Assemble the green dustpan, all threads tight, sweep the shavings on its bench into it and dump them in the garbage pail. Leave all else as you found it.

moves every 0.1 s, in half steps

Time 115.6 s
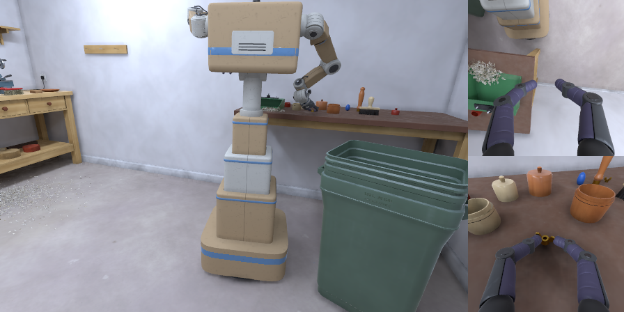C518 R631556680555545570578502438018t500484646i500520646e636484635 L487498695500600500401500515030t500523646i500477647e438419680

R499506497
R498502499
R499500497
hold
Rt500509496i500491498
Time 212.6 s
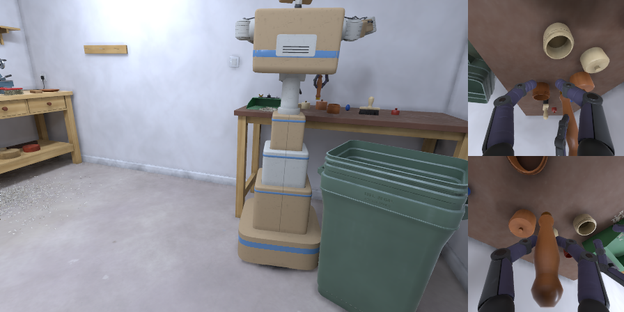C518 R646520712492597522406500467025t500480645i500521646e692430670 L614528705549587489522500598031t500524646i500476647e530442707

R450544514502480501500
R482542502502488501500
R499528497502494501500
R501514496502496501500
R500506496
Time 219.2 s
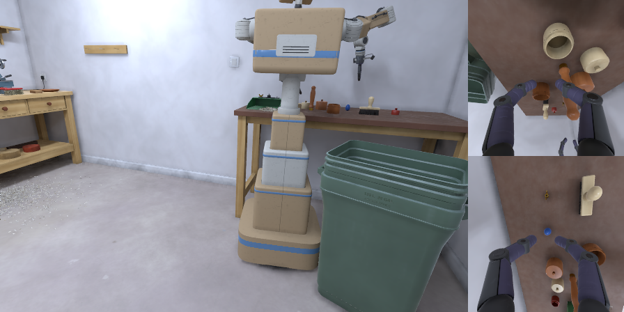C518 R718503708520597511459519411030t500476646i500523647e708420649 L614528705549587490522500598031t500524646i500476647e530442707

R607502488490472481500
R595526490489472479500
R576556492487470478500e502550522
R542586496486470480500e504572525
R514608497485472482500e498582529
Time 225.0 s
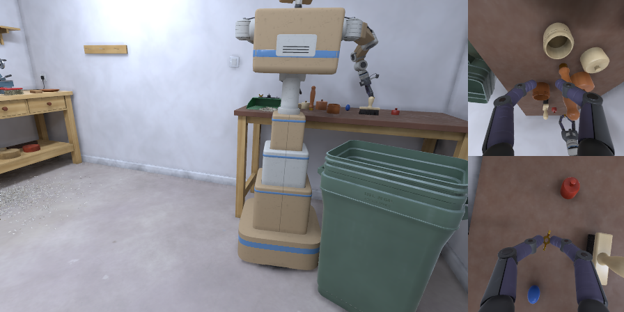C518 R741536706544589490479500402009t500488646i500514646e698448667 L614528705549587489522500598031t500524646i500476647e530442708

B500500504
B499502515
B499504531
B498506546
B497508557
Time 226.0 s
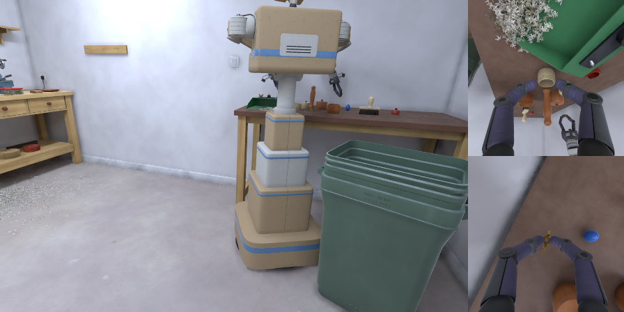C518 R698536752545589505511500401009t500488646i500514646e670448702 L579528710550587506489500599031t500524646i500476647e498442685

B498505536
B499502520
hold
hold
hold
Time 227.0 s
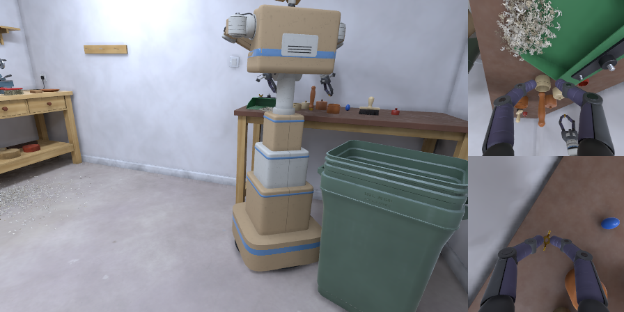C518 R687536760545589508518500402009t500488646i500514646e663448707 L571528710549587509482500598031t500524646i500476647e493442679

R471492487494484504500 L480504501511514510500
R439490480488466510500 L462512505522532521500
R414488473484450513500t500506498i500492498 L446518508529546530500
R398488469481440517500i500490497 L436524511533556538500
R392486464483436517500t500508497i500489496 L431526513534560542500
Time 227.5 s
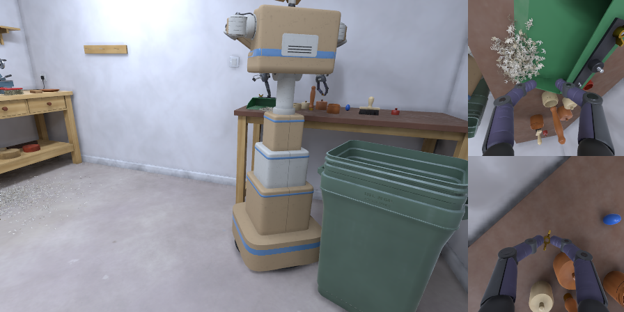C518 R670534755533594511551492415009t500488646i500514647e668443706 L560533712533593514517479596031t500524646i500476647e496436680

R393486467486434516500t500509496i500487494 L433526514529562543500e528488500
R393488467488432515500t500510496i500485494 L432526511524562545500e516514502
R388488467490430516500t500510495i500484493 L431526513521564546500e514528503
R388488467494432515500 L436528511517564547500e514538503
R390488468497432514500e495496502 L443530509512560547500e521546501
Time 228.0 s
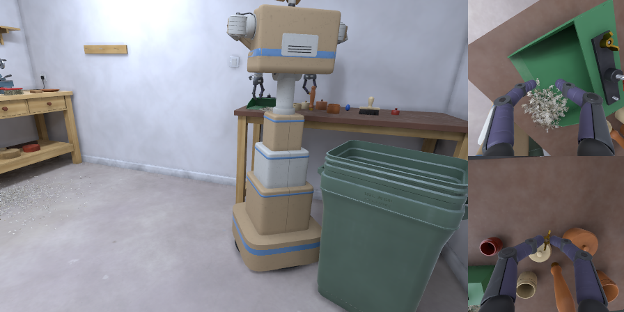C518 R640532747511598516593496463008t500489645i500514647e669438705 L541541716503597524576482563031t500524646i500476647e500439680

R392488469501432513500e485494507 L466530505508546537500e525544501
R392488469503432514500e479492509 L487526500506532525500e528538500
R390488468506430513500 L497518497503520516500e524528498
R388490467510432512500 L500510496501510509500e518520498
R390490468513434511500 L500502496500504504500e507510498
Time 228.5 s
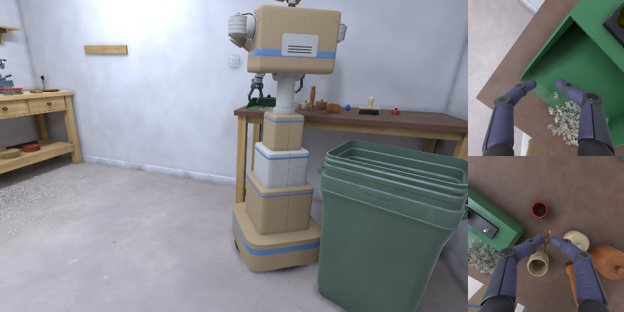C518 R610529738488597521596506528008t500489645i500514647e664437707 L537548717489595528593499538031t500524646i500476647e505448680

R392490469516434510500
R392490469520434509500
R398490469522438510500
R430504476521450508500
R466518488515466506500
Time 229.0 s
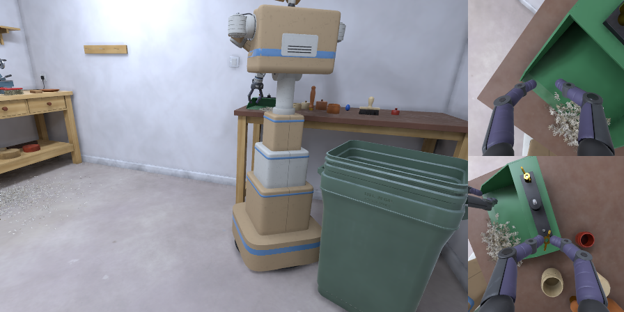C518 R584529731467591524564503576008t500489645i500514647e655439710 L536548717488595528593500538031t500524646i500476647e506448680

R489520496509480503500
R499514497506490502500t500507498i500489496
R501506498502496501500t500504499i500493498
hold
hold
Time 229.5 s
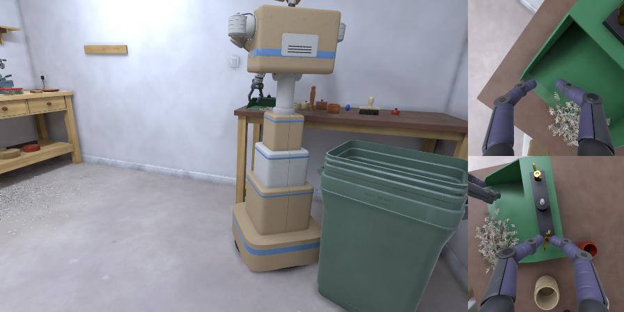C518 R582532731463590525556500583009t500488646i500514647e656442710 L536548717488595528593500538031t500524646i500476647e506448680

Ri500492497
hold
hold
R498498499
hold
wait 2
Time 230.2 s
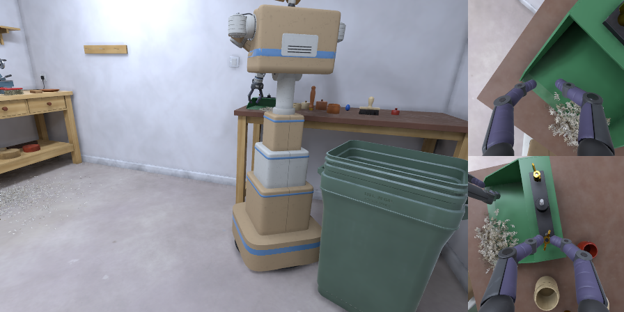C518 R582533731463590525556500583009t500488646i500514647e656442710 L536548717488595528593500538031t500524646i500476647e506448680

L499514497e501522498
L499528497e501540496
L499534497502498501500e502542494
L499532497e505538493
L500526496e500532494
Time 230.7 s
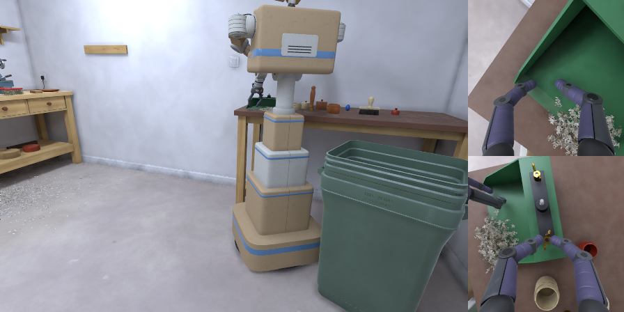C518 R582532731463590525556500583009t500488646i500514647e656442710 L537556717488595529592500539031t500524646i500476647e506456679

L500518496e498522495
Li500501500e497514497
hold
hold
Lt500500501i500502500
R498498499
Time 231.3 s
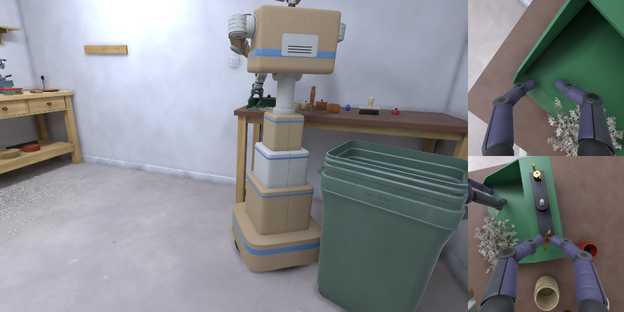C518 R582533731463590525556500583009t500488646i500514647e656443710 L537556717488595529592500539031t500523645i500476646e506459678

R492504504503500503500
R489508507504500506500 L497510497i500503500
R492508505504500506500
R495504502 Li500504500
R496500500
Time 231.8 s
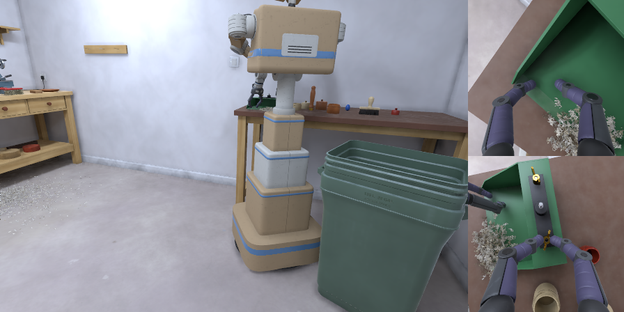C518 R581535732460588527556500583009t500488646i500514647e656445710 L537556717488595529592500539031t500523646i500475646e506459678

R496498499502500501500
Lt500501501i500505500
hold
hold
R496498499 Li500505500
Li500506500
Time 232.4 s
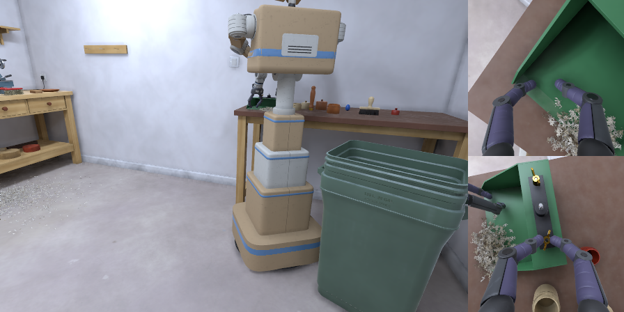C518 R580535733460587527556500583009t500488646i500514647e656446710 L537556717488595529592500539031t500523646i500476647e506458678

R497502497
R499504497 Lt500501501
R499506497
R499506497 Li500506500
R499506497 Lt500501502
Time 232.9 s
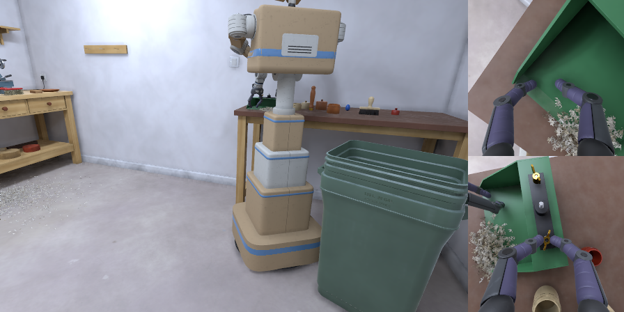C518 R580537732460587527556500583009t500488646i500514647e656447710 L537556717488595529592500539030t500524646i500476647e506458678

R498506499
hold
Rt500505498 Lt500502501
Rt500506497i500490496 Lt500503501
Rt500507497i500488496 Li500501500
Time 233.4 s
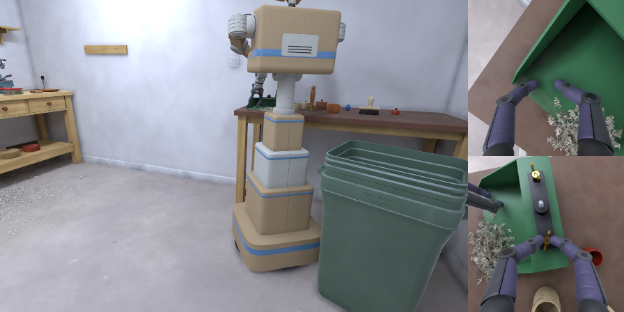C518 R580537733460587527556500583009t500489646i500514647e656448710 L537556717488595530592499538025t500522646i500481647e505458678

R497500497500506500500t500509496i500486494 Lt500503501i500499500
R495500496500538500500t500510496i500484494
R493500495498572499500i500484493 Lt500504501i500498500
R491500495498590499500
R491500497501594498500e378508508 Li500497500
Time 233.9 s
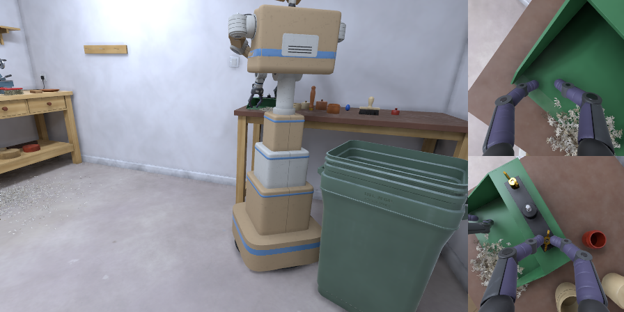C518 R580538732475588541587501550008t500489645i500514646e644449711 L537556717489595530592499538025t500522646i500480646e505459678

R491500497501594498500e367504498 Li500497501
R492500499501590498500e365494484 Li500496501
R494498498503556499500e412490485 Lt500505502
R496498499503522499500 Li500495502
hold
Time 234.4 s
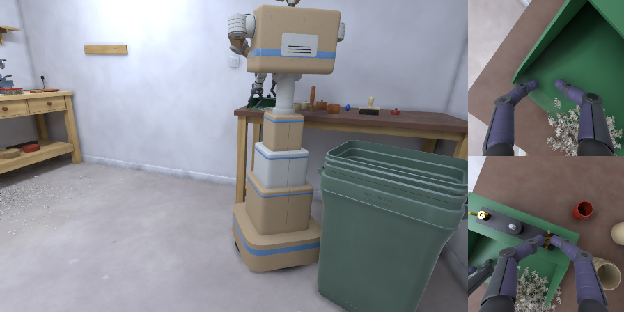C518 R579538733503587549600500493008t500490645i500515647e619448709 L537556717489595530592499538026t500523646i500480646e505459678

Lt500505502i500494502
R501498498497504501500
R502498501482524504500e494478500 Li500493502
R501498503465546508500e484464498 Lt500506502
R500496504459566513500 Li500492502
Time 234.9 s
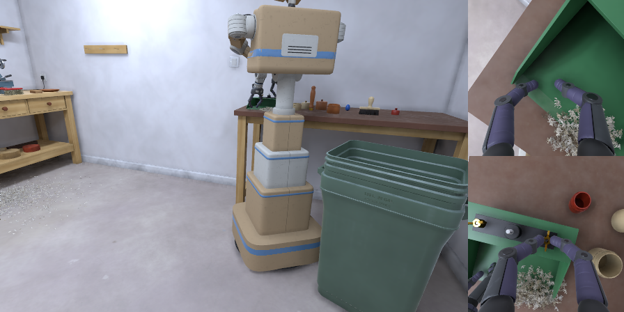C518 R579538733508593536597501476008t500489645i500514646e618444709 L537556717489595530592499538027t500523646i500479646e505459678

R502496505457578518500e498500499
R503498503461586526500 Li500491502
R504498501470590529500e533514510
R503498499484598522500t500508497i500486495e528506506
R501500498495604509500t500510496i500485494 Lt500506503i500492503
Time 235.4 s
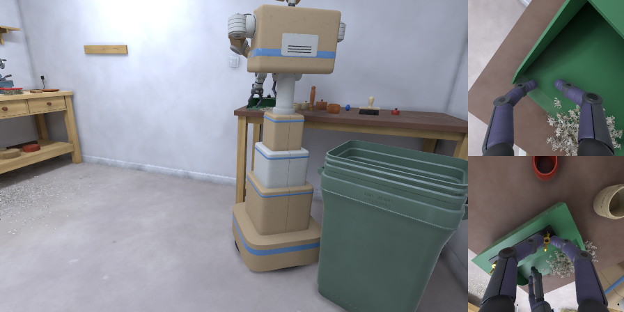C518 R580537733500600501547500412008t500489646i500514646e622445710 L537556717488595529592499538028t500523646i500477646e506458678

R499500497498606499500t500507497i500490496e495504496
R499498497500606500500t500508497i500488496e496498500 Lt500507503
R499498497500606500500t500509496i500486495e498498499
R499500497500604500500t500510496i500485494 Lt500507502
R497500497500604500500t500509496i500486495e496502499 Lt500508502i500493502
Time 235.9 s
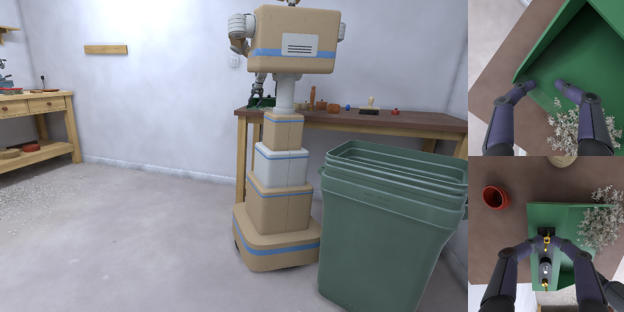C518 R580537734500600500452500412008t500489646i500514647e622446710 L537556717488595530592499538029t500523646i500477647e506458678

R499500497500608500500t500510496i500485494e496498500
R497500497500606500500t500511495e496502500
R497500497500606500500e496504500
R497500497500606500500e496502500 Lt500508501
R496500499500606500500e496504499
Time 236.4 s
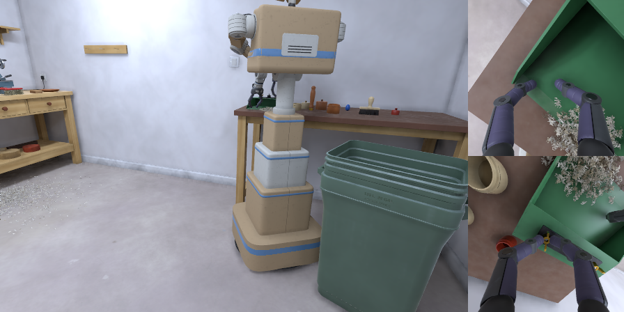C518 R580538733500600500400500495008t500488646i500513646e622445710 L537556717488595529592500538030t500523646i500477647e506458678

R496498499500606500500e496500499
R498498499500608500500e498502499 Li500493502
R498500499500606500500e498502499
R498500499501604498500e494504498
R498498499503606499500 Lt500506502
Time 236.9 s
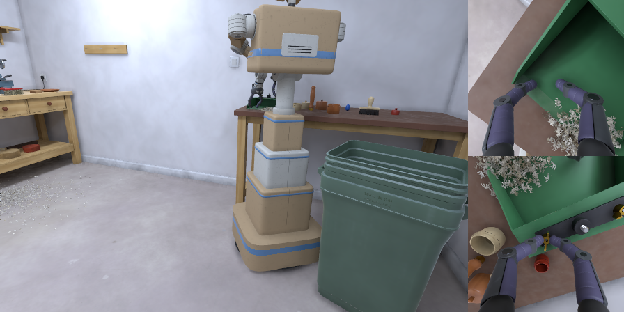C518 R580538733500600499441501581008t500488646i500513646e622446710 L537556717488595529592500539031t500524646i500477647e506459678

R498500499502602501500
R498500499500564500500
hold
Lt500506502
Lt500505502
R500498500t500508497i500489496
